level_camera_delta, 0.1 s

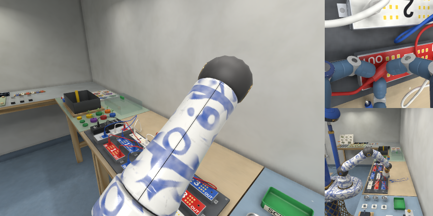R 47 503 578, -45 88 17, -11 -24 97, 16, tips 0 -14 132, 17 9 132, -12 9 132. Base. Camera 538, 1 37 93, 100 -1 0

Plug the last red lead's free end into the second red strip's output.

R499507500500500500497t500503501i496498500m497501501
